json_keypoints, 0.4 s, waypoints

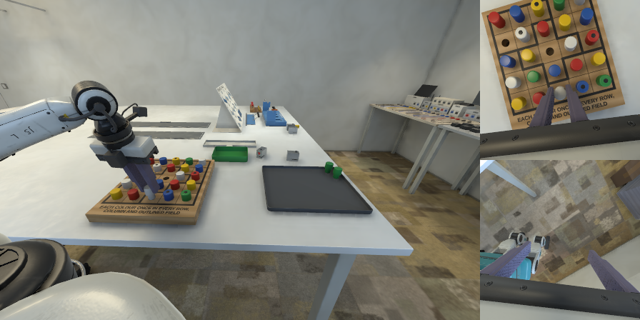R 328 -339 275, 0 0 -100, 0 -100 0, 128. L 247 541 70, 22 15 -96, 58 -81 1, 26. Base. Head 45 28. Camera 135 64 375, 63 62 -46, 70 -71 0
{"right": {"points": [327.5, -338.7, 394.8, 327.5, -264.7, 274.8, 327.5, -412.7, 274.7]}, "left": {"points": [220.9, 522.8, 185.3, 260.3, 522.0, 69.7, 233.6, 559.3, 69.4]}, "base": [0.0, 0.0, 0.000], "head": [0.779, 0.483]}

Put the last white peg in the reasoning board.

{"right": {"points": [327.2, -338.2, 394.9, 327.3, -264.2, 274.9, 327.3, -412.2, 274.9]}, "left": {"points": [220.4, 522.3, 169.4, 257.2, 525.1, 53.8, 235.7, 555.2, 53.6]}, "head": [0.770, 0.484]}
